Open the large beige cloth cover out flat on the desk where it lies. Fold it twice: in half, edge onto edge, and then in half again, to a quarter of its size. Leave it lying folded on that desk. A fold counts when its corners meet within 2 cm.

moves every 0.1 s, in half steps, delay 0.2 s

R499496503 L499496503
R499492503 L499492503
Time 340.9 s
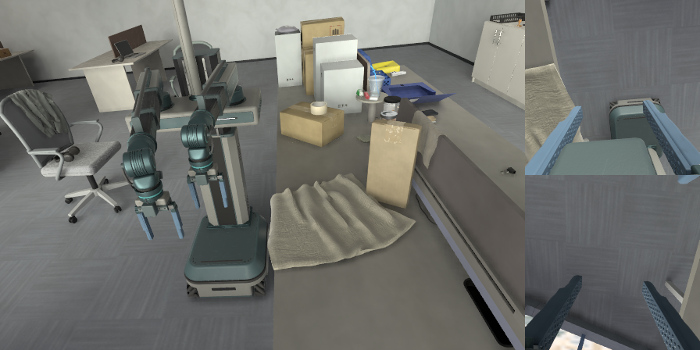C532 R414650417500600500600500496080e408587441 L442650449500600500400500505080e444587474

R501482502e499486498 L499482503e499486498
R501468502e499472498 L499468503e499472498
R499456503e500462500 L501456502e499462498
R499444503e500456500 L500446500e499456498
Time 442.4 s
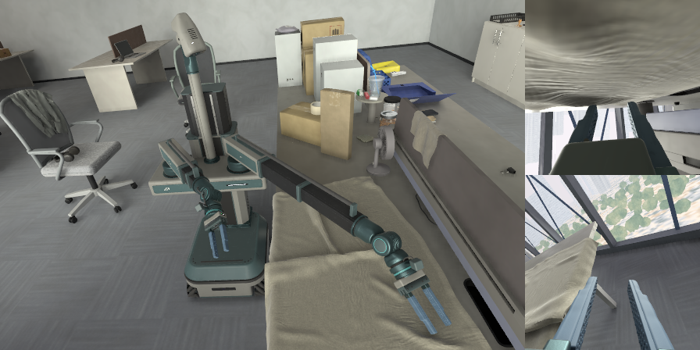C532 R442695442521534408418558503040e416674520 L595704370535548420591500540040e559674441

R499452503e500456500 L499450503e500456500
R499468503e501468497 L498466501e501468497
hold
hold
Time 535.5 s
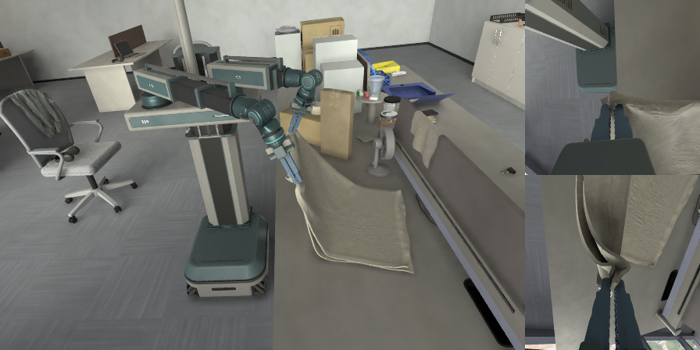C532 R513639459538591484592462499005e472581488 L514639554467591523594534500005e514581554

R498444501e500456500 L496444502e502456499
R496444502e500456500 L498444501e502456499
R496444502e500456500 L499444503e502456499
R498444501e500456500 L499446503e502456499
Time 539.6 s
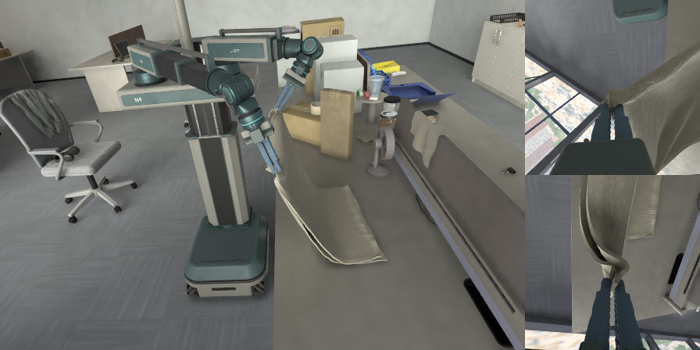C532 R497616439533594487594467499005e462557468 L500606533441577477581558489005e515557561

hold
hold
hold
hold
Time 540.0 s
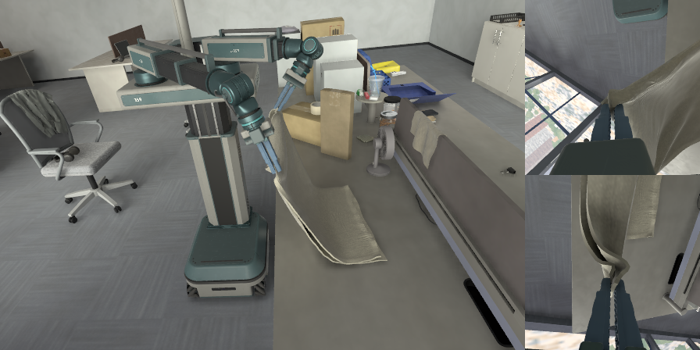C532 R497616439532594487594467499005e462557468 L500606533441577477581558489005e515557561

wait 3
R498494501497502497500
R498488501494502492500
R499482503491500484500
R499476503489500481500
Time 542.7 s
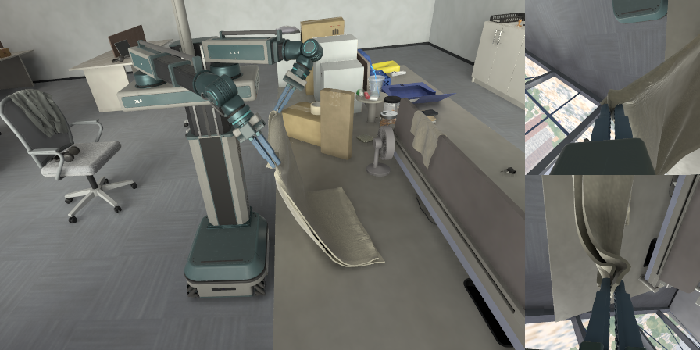C532 R497611439551583477585448503005e451560475 L500608533441577477581558489004e515560561

R497554503e507544495 L496552502e495544498
R496552502e505544496 L497552503e497544499
R498550501e502544495 L499548503e500544500
R498546501e501544497 L499546503498500505500e502544499
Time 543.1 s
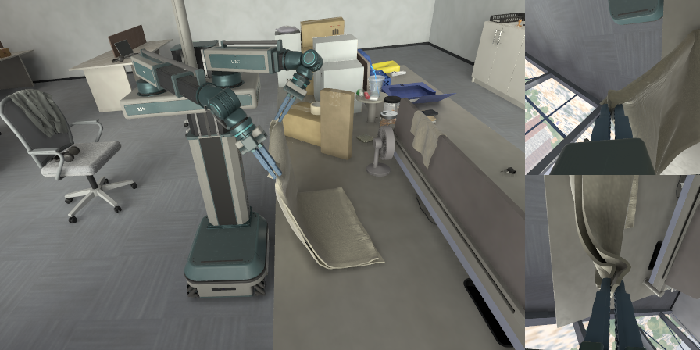C532 R497622439550584477586449503005e452569474 L500618533442578478581557489004e515569561

R499550503e501544497 L499548503e500544500
R497550503e501544497 L497548503e499544498
R498548501e501544497 L496548502e499544498
R498548501e501544497 L498548501e499544498
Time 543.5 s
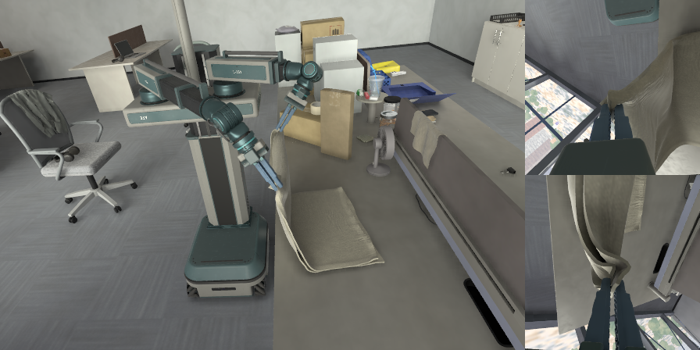C532 R497632439550584477586450503005e452579474 L500628533442578478581557489004e515579561

R498548501e501544497 L499548503e500544500
R499548503e499544498 L499548503e500544500
R499550503e501544497 L497550503e497544499
R496548502e501544497 L497548503e499544498
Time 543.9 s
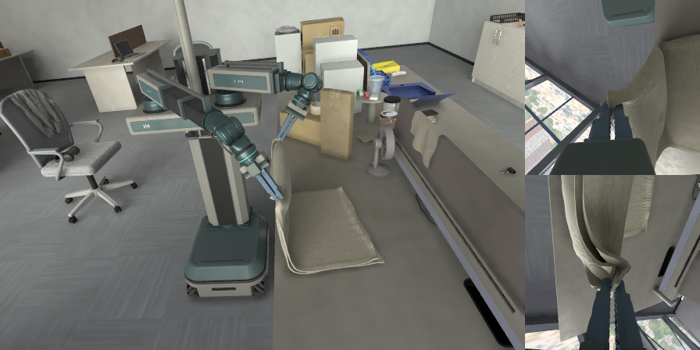C532 R497642439550584477586450503005e452589474 L500638533442578478581557489004e515589561

R496550502e501544497 L499550503e499544498
R498546501e499544498 L498546501e502544499
R499548503e501544497 L498548501e499544498
R499550503e501544497 L499550503e499544498
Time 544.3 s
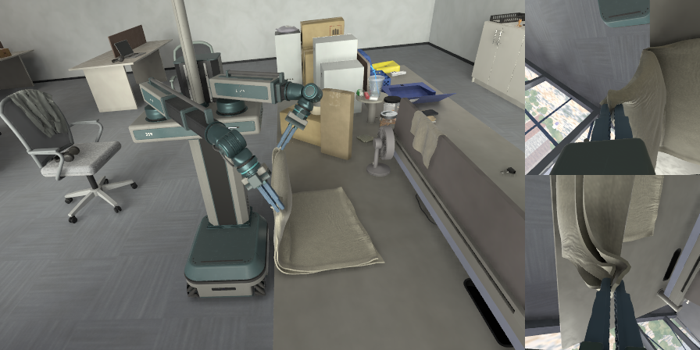C532 R497651439550584477586450503005e452599474 L500647533442578478581557489004e515599561

R498548501e501544497 L497548503e500544500
R498546501e501544497 L496546502e500544500
R498544501e497544499 L498542501e502544499
R498536501e494544501 L499536503e506544499
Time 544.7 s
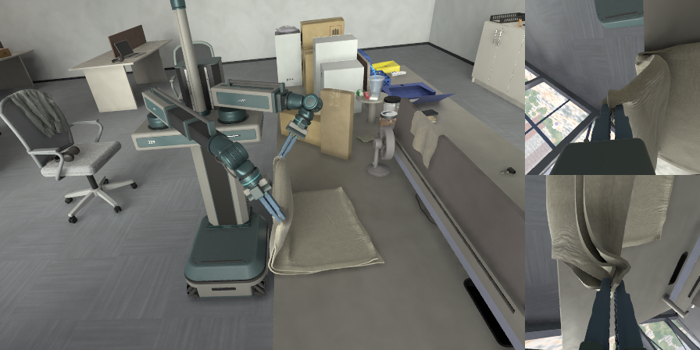C532 R497662439550584477586450503005e452609474 L500658533442578478581557489004e515609561

R498524501e494532501 L499526503e504532500
R497512503e497516499 L498512501e502516499
R497500503502500499500e501502497 Le500502500
hold
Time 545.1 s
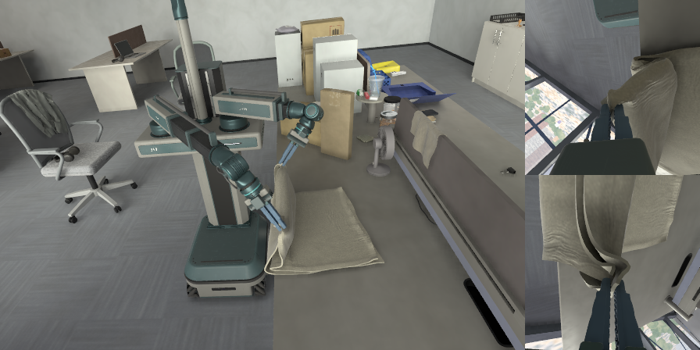C532 R497670439551583476585448503005e451618475 L500666533441577477580559489004e516618561

hold
hold
hold
hold
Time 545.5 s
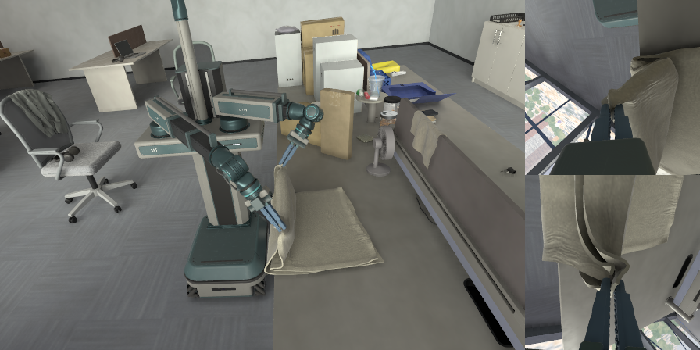C532 R497671439551583477585448503005e451619474 L500667533441577477580559489004e516619561

hold
R498496501
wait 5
R504494500500506496500 L503498503502496499500
R513490499503512492500 L508498503503490501500
R522488499506518489500 L515498504504484500500
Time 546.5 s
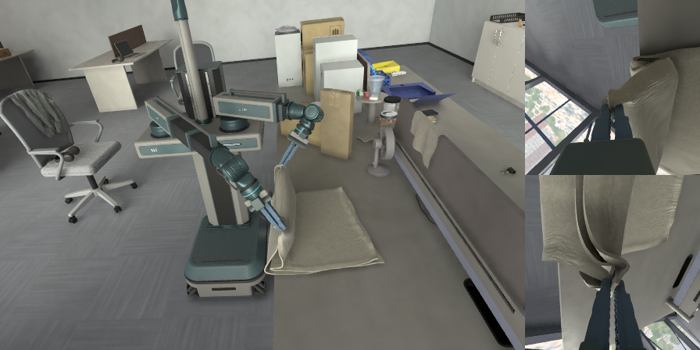C532 R497671439551583477585448502005e451619474 L500667533441577477580559489004e516619561

R526484500509524485500 L519498503504480500500
R529482501510526483500 L521498504505478502500
R529482501510526483500 L521498504507478501500
R528482499510524483500 L523498503507478501500
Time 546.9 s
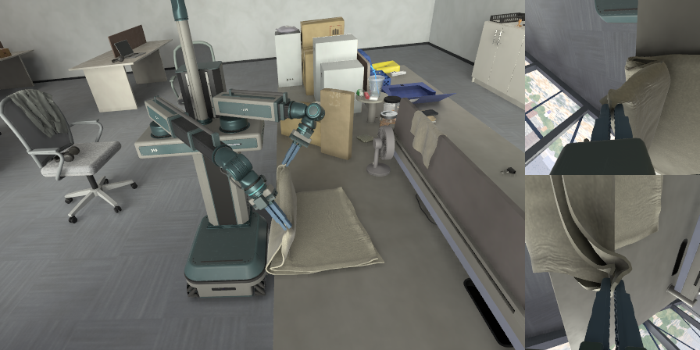C532 R503669438555579474579441487005e454619476 L504668534443577472580559501005e517619563

R528482499510524483500 L523498503505478502500
R528482499510524483500 L521496504505478502500
R528482499512524482500 L521496504505478502500
R530482498512524482500 L521496504505478502500
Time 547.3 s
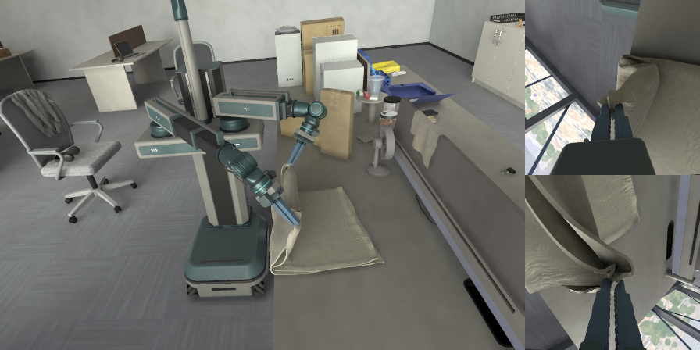C532 R509666438559575469567433468005e457619478 L509668534447578466578561517004e520619566

R528482499512524482500 L521496502503478503500
R526482500510522483500 L519496503503478503500
R522482499508518483500 L517496504503482503500
R517486499507514486500 L512496503503486503500
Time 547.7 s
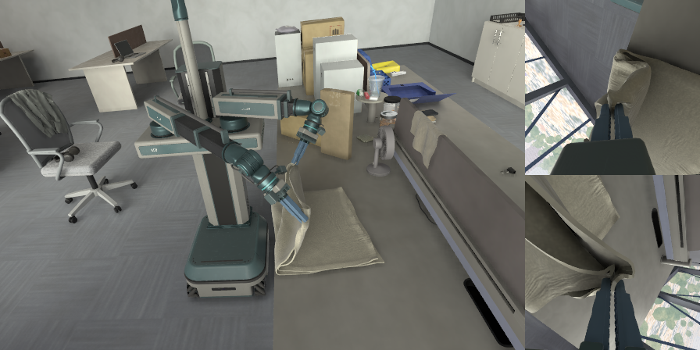C532 R515663438562571466554430453005e461618479 L514667534450578461573562529004e522618569

R513488499504510489500 L510496502503490501500
R507492501502506495500
L501496502500498500500
hold
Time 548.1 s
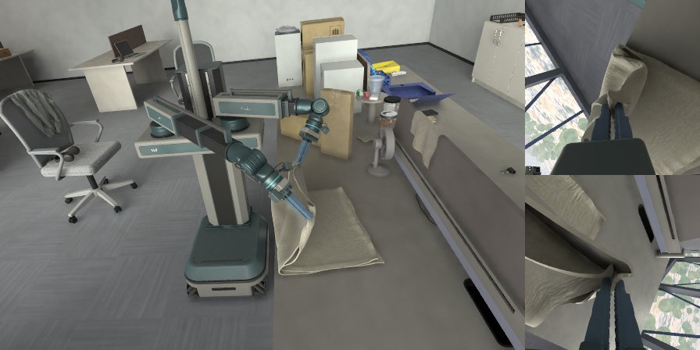C532 R519661437564567463542429443005e463619480 L517667534453577457568562538004e523619571

hold
hold
hold
hold
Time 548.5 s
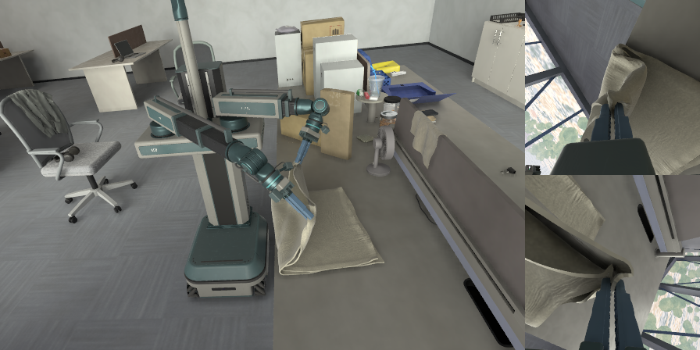C532 R520661438564567463541429443005e464618481 L517667534454577456568563539004e523618571

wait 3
R497498499 L497500503
R497506499e500512500 L497508503e502512499
R498520501e500524500 L499522503e502524499
R498534501e502536499 L499536503e502536499
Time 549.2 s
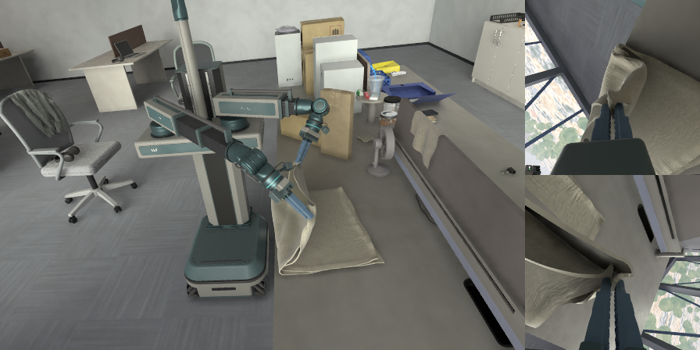C532 R520661438564567463541429443005e464619481 L517667534454577457568563539004e523619571

R498546501e504544498 L499548503e498544496
R498556501e507544495 L498556501e496544495
R498554501e507544497 L498554501e498544495
R498546501e502544499 L499548503e499544498
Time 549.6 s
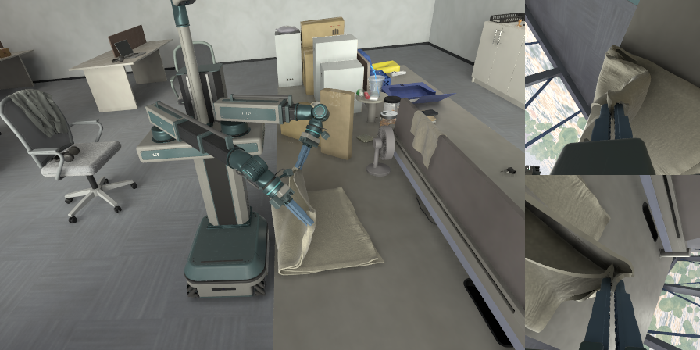C532 R519668437564567463541429443005e464626481 L517675535454578457568562539004e523626571

R498544501e502544499 L499548503e502544499
R498546501e502544499 L497548503e500544500
R498548501e504544498 L497550503e499544498
R498546501e502544499 L499548503e502544499
